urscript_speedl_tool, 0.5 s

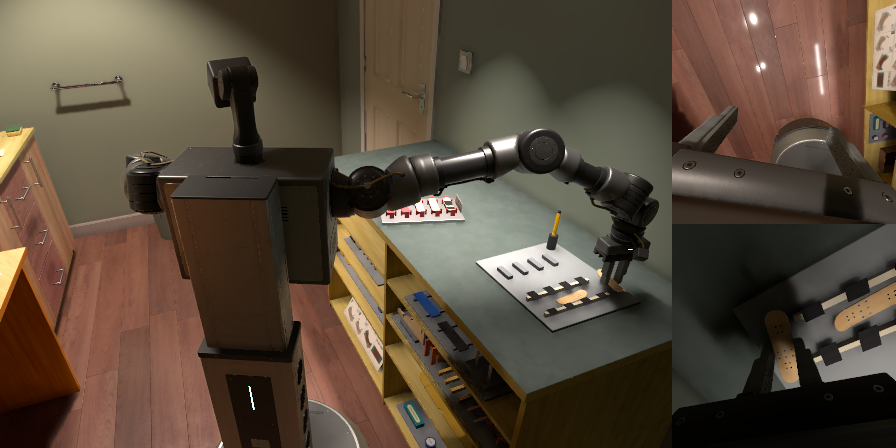R 688 755 957, 0 100 0, -99 0 -11, 25. L -460 915 1472, 0 100 0, 99 0 -11, 110. Camera 1650, -2 51 86, 100 4 0

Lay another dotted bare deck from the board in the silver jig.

speedl(in_tool([-0.134, 0.107, -0.042, 0.01, 0.00, -0.69]), a=5) # right
rq_move(201) # right
speedl(in_tool([0.000, 0.000, 0.000, 0.00, 0.00, 0.00]), a=5) # left
rq_move(0) # left
